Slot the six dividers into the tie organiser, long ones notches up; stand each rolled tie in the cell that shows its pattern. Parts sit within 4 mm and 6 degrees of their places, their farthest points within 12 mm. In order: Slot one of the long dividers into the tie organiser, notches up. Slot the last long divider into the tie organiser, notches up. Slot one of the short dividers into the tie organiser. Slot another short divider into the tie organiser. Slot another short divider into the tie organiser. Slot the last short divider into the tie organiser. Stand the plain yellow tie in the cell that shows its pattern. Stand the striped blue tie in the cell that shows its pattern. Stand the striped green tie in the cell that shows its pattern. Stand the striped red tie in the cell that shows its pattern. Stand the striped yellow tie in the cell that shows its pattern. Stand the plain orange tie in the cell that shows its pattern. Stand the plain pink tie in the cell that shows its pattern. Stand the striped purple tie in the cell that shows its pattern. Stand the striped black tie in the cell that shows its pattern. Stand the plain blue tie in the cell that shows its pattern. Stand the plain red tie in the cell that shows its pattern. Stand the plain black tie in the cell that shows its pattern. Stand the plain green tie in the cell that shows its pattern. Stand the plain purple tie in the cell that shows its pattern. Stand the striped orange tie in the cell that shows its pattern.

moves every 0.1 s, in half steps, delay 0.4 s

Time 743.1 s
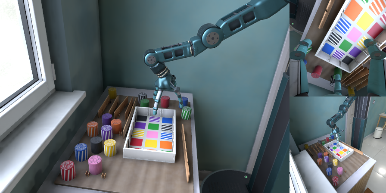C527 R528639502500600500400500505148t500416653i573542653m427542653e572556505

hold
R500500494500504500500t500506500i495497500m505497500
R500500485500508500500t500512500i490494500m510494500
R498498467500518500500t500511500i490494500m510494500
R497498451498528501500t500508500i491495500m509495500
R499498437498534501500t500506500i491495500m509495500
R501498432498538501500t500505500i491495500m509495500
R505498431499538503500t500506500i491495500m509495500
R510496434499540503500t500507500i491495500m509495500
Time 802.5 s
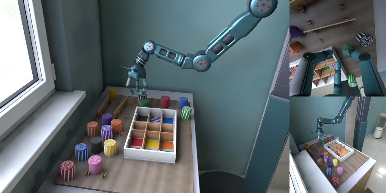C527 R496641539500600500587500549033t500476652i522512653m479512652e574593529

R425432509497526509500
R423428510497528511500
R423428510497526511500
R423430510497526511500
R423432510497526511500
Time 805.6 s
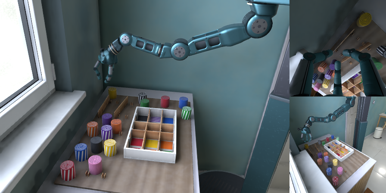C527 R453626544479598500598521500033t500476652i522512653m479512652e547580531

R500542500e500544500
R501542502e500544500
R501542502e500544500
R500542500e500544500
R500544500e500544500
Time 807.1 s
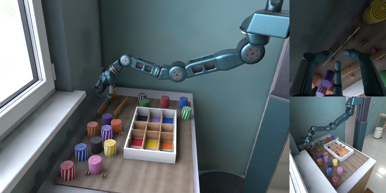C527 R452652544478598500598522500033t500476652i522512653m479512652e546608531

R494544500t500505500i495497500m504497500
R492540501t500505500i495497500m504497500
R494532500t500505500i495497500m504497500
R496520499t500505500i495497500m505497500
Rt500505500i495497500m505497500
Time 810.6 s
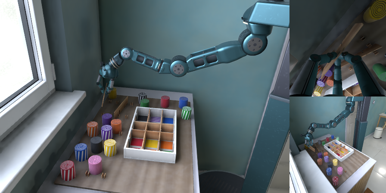C527 R455642538480598498597520510000t500489651i506503652m495503651e547600530

R557500423503462495500
R556504421503460495500
R556504421503460495500
R557506423503462497500
R557506423503462497500
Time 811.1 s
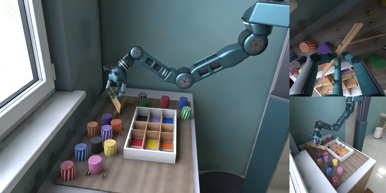C527 R470639518484599495589516543000t500489651i506503652m495503651e554613523

R557506423503462497500
R557506423503462497500
R558508425505464496500
R556510425506464498500
R557508423504462499500
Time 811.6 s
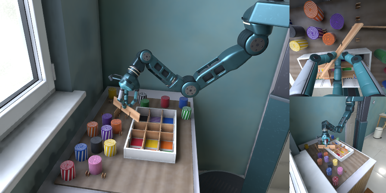C527 R486640498489599494569512571000t500489651i506503652m495503651e559621515

R558508425504462499500
R556508425504462499500
R554510428504464499500
R548508434504468499500
R537506450502476499500
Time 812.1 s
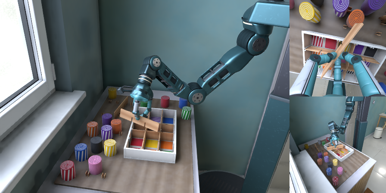C527 R501642478491600496541508591000t500489651i506503652m495503651e564626506

R526504469502484499500
R512508486
R503512497
hold
hold
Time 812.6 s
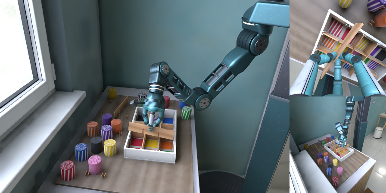C527 R513645462492600497515504599000t500489651i506503652m495503651e569628498

R500500500
hold
R500500500
R497498499504496499500
R495498497508492498500
R495502497
R497506499
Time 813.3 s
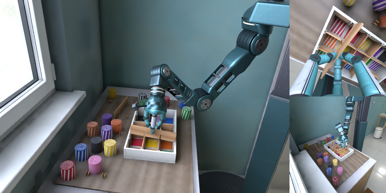C527 R514646461493600497513504599000t500489651i506503652m495503651e570629497

R500506500
hold
hold
hold
R500502500
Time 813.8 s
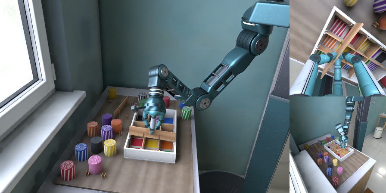C527 R513647460494600500509500600000t500489651i506503652m495503651e569627496

R501506502
R501512502
R501518502
R498522501501500496500
R496524501499500492500
R496520499499500490500
R496518501498500492500
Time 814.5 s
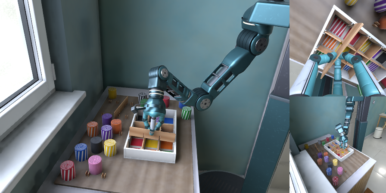C527 R513648460494600500509500600000t500489651i506503652m495503651e570628496

R498510501499500496500
hold
hold
hold
R500512500
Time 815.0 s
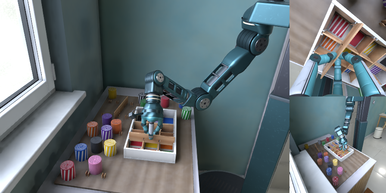C527 R512654460500600500509500600000t500489651i506503652m495503651e569628497

R500526500
R501532502
R500528500
R500522500
R500514500
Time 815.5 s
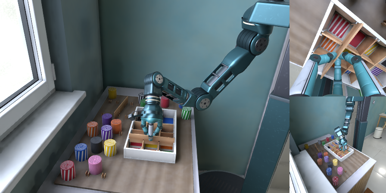C527 R512656460501600500509500600000t500489651i506503652m495503651e569628497

hold
hold
R500506500t500514492i481489486m518490486
Rt500499500i499500500m501500500
Ri501500500m499500500
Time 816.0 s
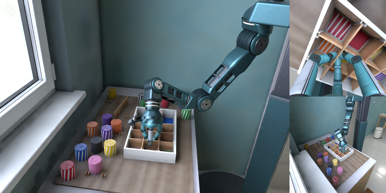C527 R512662460500600499509501600000t500489651i506503652m495503651e571630498

Rt500499500i501501500m499501500
Rt500499499i502501499m499501499
Rt500498500i503502500m498501500
R498502501t500491500i512507500m490506500
R498496501t500486501i518510501m488507501
R496482501t500491501i520512501m488507501
R495466504t500498501i523513504m486508503
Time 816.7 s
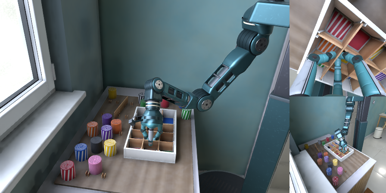C527 R513662461500600500509500600004t500486651i507504651m493504651e571630498

R492448515i518510503
R485432530501498502500i512507502m498501501
R473440559503494503500i501500501
R464464585504492505500i492496501
R457484600504492505500i490494500
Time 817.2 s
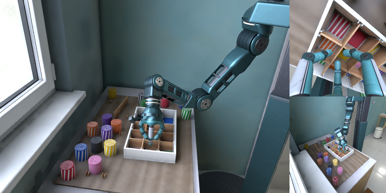C527 R513657461501600500509500600035t500475652i523514651m479512652e570629497

R455494601504492507500
R455500601506492506500
R457504600504492507500
R457506602504492507500
R455508603504492507500
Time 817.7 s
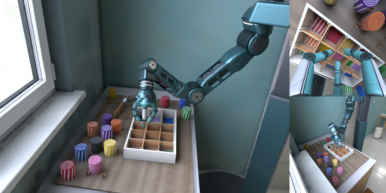C527 R504646480496600502504498600035t500475653i523513653m478512653e563624504

R455510601504492507500
R457512600505492509500
R457512600505492509500
R457512600505492509500
R457512596504492507500
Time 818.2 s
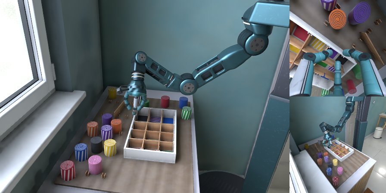C527 R492648507490599505497495600033t500475653i521512652m479512653e557619517

R462512586502494508500
R472508564502496506500
R482504542503496503500
R492500520
hold
